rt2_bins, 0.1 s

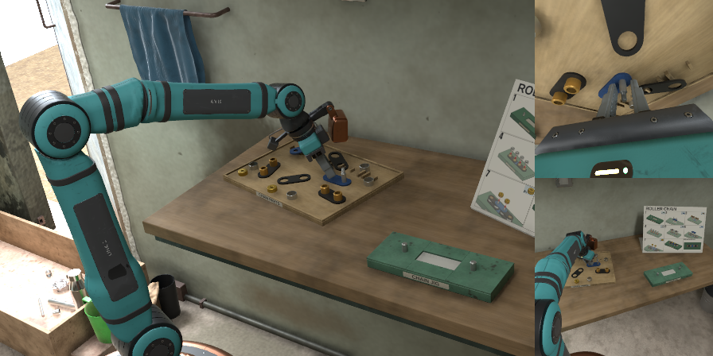R 603 -97 894, 34 -21 -92, 54 84 0, 24. Camera -495 -1451 1809, 49 74 -46, 78 -61 -14

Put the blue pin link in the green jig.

0 128 128 128 128 128 128 255
